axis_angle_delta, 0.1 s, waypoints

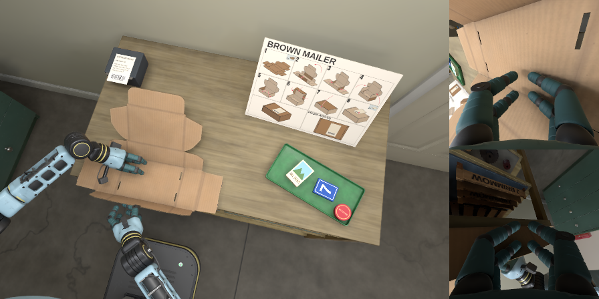R 336 35 862, 52 58 -63, -60 77 22, 11, tips 19 -13 131, 19 14 131, -19 13 131, -19 -13 131. L 493 33 844, 1 -60 -80, 0 80 -60, 14, tips 18 13 130, 19 -17 131, -19 -17 131, -19 15 130. Base. Camera 342 -308 1840, 27 6 -96, 21 -98 0

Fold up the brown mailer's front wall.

right position: 3.0 -0.9 0.8; rotation: -0.87 0.16 0.46 13.8; gripper: 1.1; thumb: 0.0 0.0 0.0; index: 0.0 0.0 0.0; middle: 0.0 0.0 0.0; ring: 0.0 -0.1 0.1
left position: -0.1 -0.1 -0.7; rotation: -0.73 0.57 0.38 0.2; gripper: 3.0; thumb: 0.0 1.5 0.4; index: 0.0 0.0 0.0; middle: 0.0 -0.1 0.0; ring: 0.0 1.2 0.4
base: 0.1 0.0 0.1
